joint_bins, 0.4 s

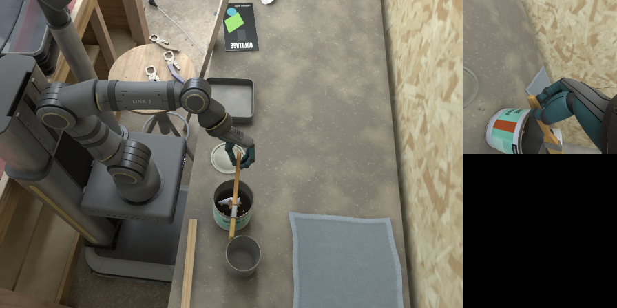R joints 2 -32 9 120 -22 57 5, 362 -19 159, 1 -40 -91, 100 0 1, 4, tips 13 31 104, 18 47 105, 4 48 105. Torso joints 329. Camera 365 -435 1015, -2 46 -89, 99 11 3

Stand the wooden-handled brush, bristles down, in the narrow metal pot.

133 174 97 43 173 163 135 0 128 128 128 128 128 128 128 128 128 128
